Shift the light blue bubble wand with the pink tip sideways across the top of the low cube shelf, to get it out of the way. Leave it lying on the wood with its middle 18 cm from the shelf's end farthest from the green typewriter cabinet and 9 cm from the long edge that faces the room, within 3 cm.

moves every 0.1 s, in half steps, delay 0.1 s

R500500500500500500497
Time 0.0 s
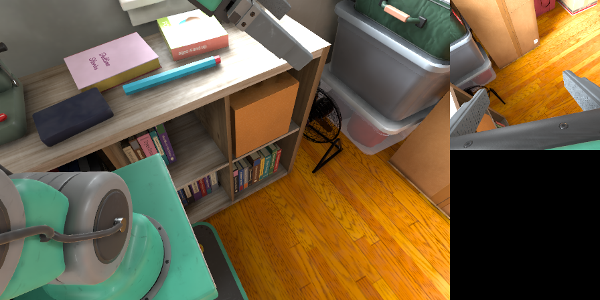C554 R520551336574567508508504400110e450493251

R491504511500498502500
R474510530499496508492
R454520554497492512500
R436528572497488516494
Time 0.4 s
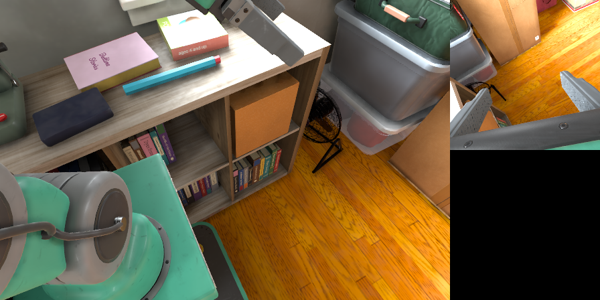C554 R516552339571570509510503401102e450492252

R427536582497486516500
R423538583497486516495
R423542585495486514500
R423544581495486512496
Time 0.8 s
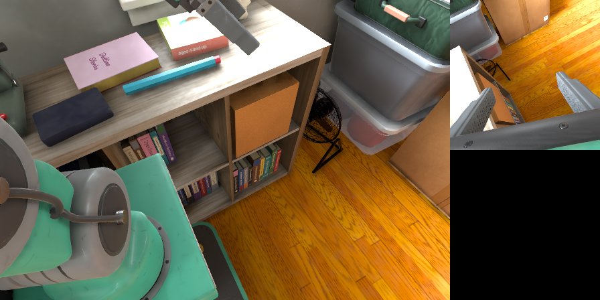C554 R502559355563577513518502402092e452490263

R425546581497486512500
R424548579499488510495
R426550576499488508500
R424554577499486506495
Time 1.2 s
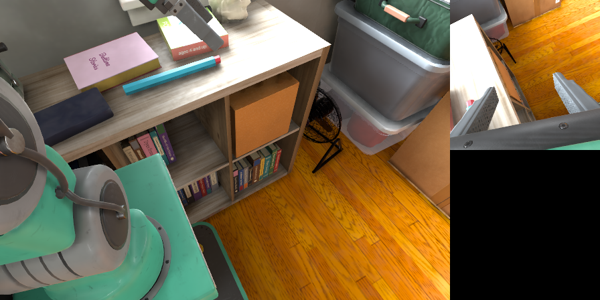C554 R487568370557581516526501403083e450489276

R424556575499486506500
R426558572499486506495
R426560572498486504500
R428560570500486504495
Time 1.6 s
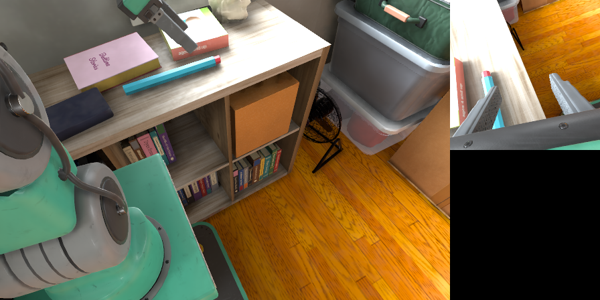C554 R472579384552583519534500406073e446491290

R429560564500488502500
R431562562500488502500
R440554553500490502500
R453542540502492502500
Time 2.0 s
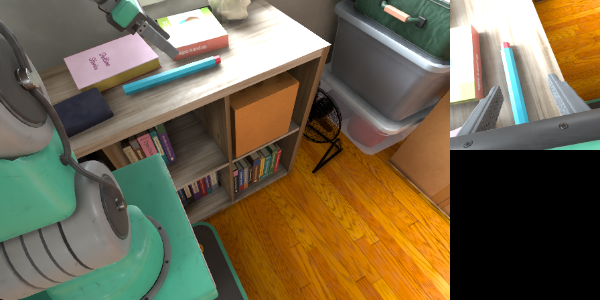C554 R458591396550584522541499409068e439496303

R472526524
R487512513502496500497
R498502504500498500497
hold
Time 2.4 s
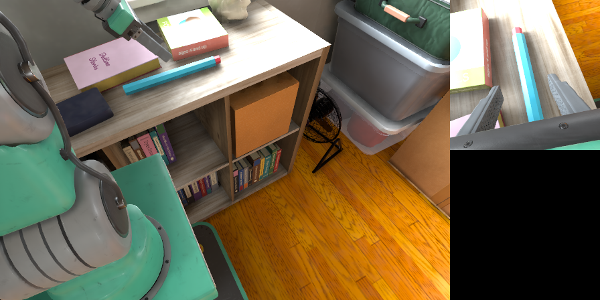C554 R453596401549584524544500410068e436499308

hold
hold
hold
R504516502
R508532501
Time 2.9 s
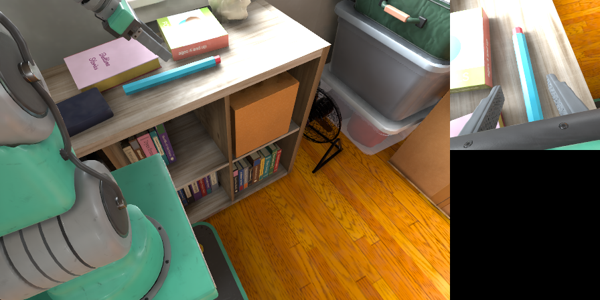C554 R453596401549584524544500410065e436499308

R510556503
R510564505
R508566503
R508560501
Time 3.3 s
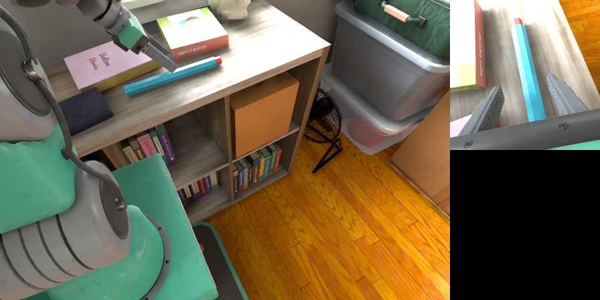C554 R455606402550584523544499410065e436501312

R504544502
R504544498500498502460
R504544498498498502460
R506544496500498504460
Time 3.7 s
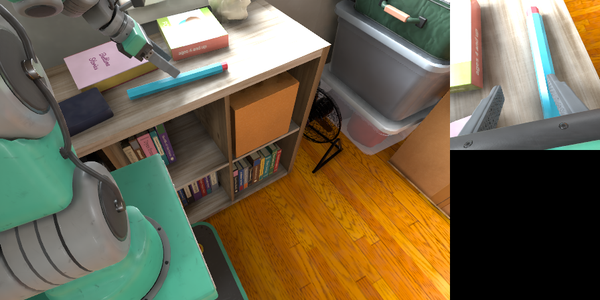C554 R455609402550583524544500410065e435503315

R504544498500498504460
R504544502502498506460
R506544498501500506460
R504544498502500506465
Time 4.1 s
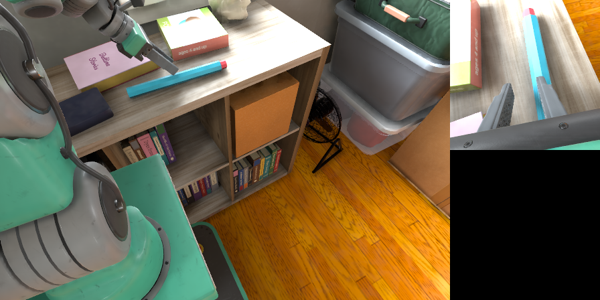C554 R456609402551583523544498410031e434504315

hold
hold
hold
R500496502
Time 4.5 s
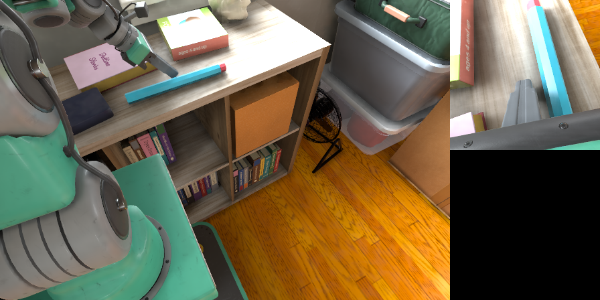C554 R456616402550583523544498410000e434505317

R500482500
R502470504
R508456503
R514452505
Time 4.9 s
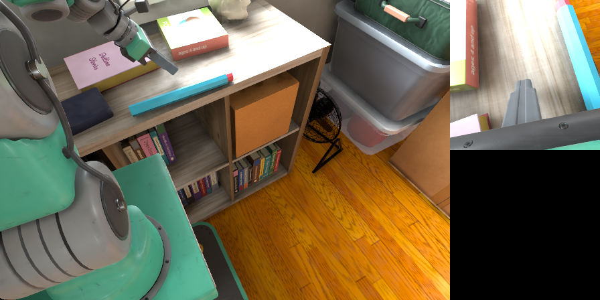C554 R456611402549584524544500410000e435504315

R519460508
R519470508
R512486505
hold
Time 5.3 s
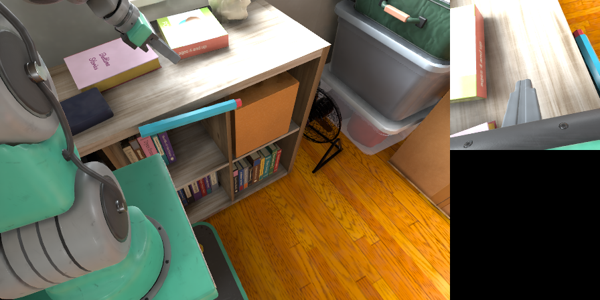C554 R460604404549584524544500410000e437501313

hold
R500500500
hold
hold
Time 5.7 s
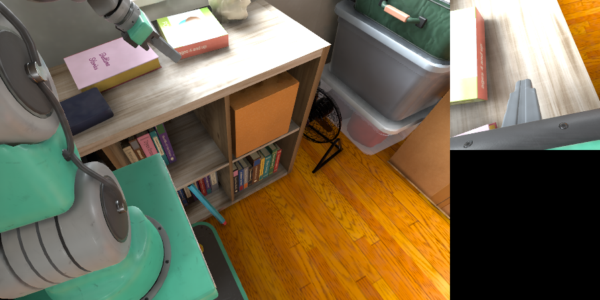C554 R460604404549584524544500410000e438501312

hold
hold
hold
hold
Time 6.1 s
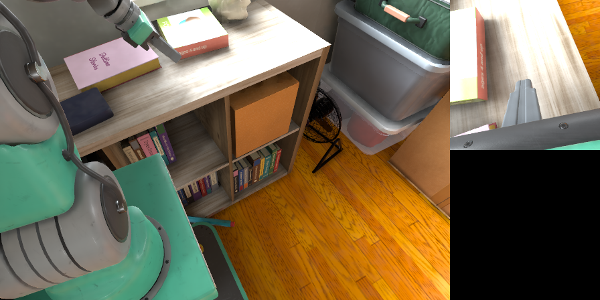C554 R460604404549584524544500410000e438501312

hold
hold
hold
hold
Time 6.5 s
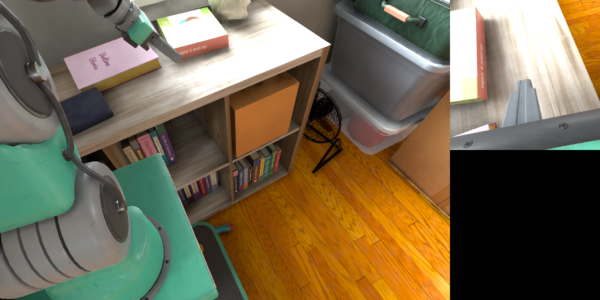C554 R460604404549584524544500410000e438501312

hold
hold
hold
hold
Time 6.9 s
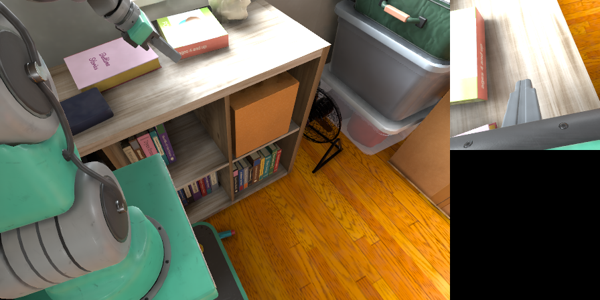C554 R460604404549584524544500410000e438501312

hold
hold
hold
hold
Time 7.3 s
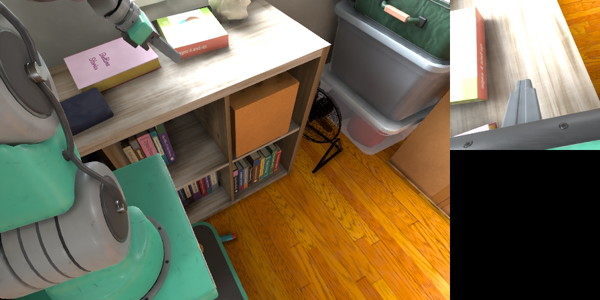C554 R460604404549584524544500410000e438501312

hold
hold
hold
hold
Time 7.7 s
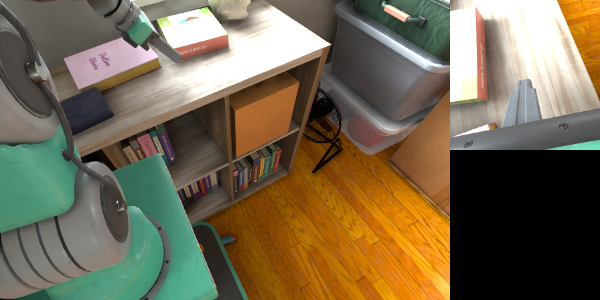C554 R460604404549584524544500410000e438501312

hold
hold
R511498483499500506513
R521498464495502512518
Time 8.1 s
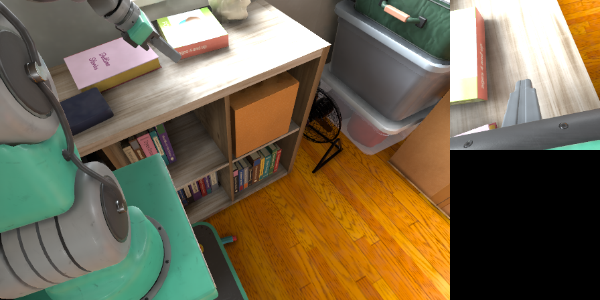C554 R460604404549584524544500410000e438501312

R539494437494504519500
R549494418492504521523
R560494405492506523500
R564498400492506525510
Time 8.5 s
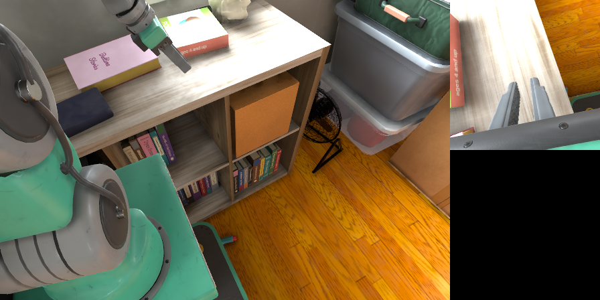C554 R468603391539590519542501409023e444496303

R566504402490506525500
R568508402490506525505
R568518406490506525500
R567530408490506525505
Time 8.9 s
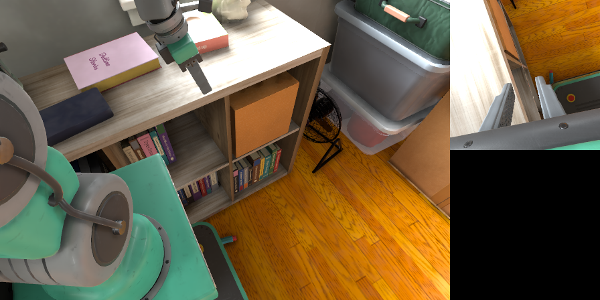C554 R481604372524596513538503408033e451491287

R567546414490506525500
R564558422490504523505
R555576433492504523500
R545590444492506523505
